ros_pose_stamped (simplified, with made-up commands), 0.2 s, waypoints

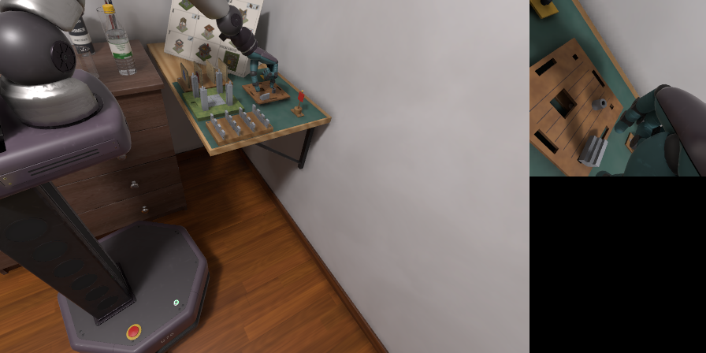R 639 59 859, -2 -31 -95, 100 -6 -1, 29, tips 15 16 125, 15 77 125, 6 44 74, -10 40 66, -22 39 60. Base. Camera 68 -573 1293, 48 49 -73, 77 -63 9
pose: {position: {x: 0.6392, y: 0.0590, z: 0.8585}, orientation: {x: 0.718, y: 0.679, z: -0.116, w: 0.105}}
gripper: {position: 0.0289}
thumb: {thumb_x: 0.0146, thumb_y: 0.0164, thumb_z: 0.1245}
index: {index_x: 0.0148, index_y: 0.0769, index_z: 0.1254}
middle: {middle_x: 0.0065, middle_y: 0.0436, middle_z: 0.0742}
ring: {ring_x: -0.0101, ring_y: 0.0400, ring_z: 0.0661}
little: {little_x: -0.0216, little_y: 0.0388, little_z: 0.0596}
base: {forward: 0.0000, left: 0.0000, turn_left: 0.000}

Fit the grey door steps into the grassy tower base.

pose: {position: {x: 0.6398, y: 0.0592, z: 0.8582}, orientation: {x: 0.702, y: 0.663, z: -0.188, w: 0.178}}
gripper: {position: 0.0294}
thumb: {thumb_x: 0.0145, thumb_y: 0.0162, thumb_z: 0.1246}
index: {index_x: 0.0148, index_y: 0.0773, index_z: 0.1254}
middle: {middle_x: 0.0065, middle_y: 0.0437, middle_z: 0.0735}
ring: {ring_x: -0.0100, ring_y: 0.0398, ring_z: 0.0659}
little: {little_x: -0.0213, little_y: 0.0387, little_z: 0.0597}
base: {forward: -0.0001, left: -0.0001, turn_left: 0.000}
